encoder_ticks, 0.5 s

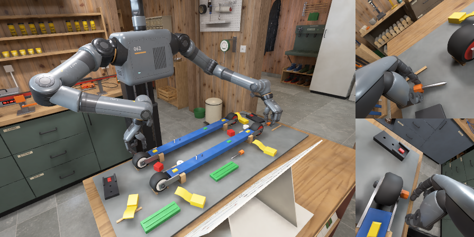R joints 40 69 -74 125 -119 94 -4, 283 -206 60, 1 26 -97, -32 -91 -25, 18, tips 17 22 124, 26 70 125, 6 44 75, -13 40 66. L joints -3 54 -5 86 62 -46 -5, 515 510 27, -3 -9 -100, -100 2 2, 6, tips 17 -29 124, 25 -61 126, 6 -44 75, -13 -40 67. Torso joints 792. Base. Camera 1001 -462 576, -74 50 -45, 59 81 -6
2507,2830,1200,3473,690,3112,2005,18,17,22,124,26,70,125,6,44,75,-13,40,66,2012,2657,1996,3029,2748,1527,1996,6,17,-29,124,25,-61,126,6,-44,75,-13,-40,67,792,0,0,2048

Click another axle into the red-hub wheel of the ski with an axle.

2507,2830,1201,3474,690,3112,2005,18,16,22,124,25,70,125,6,44,75,-13,40,66,2007,2664,2002,3043,2748,1518,2005,0,18,-47,119,23,-42,119,6,-44,70,-13,-40,62,792,0,0,2048
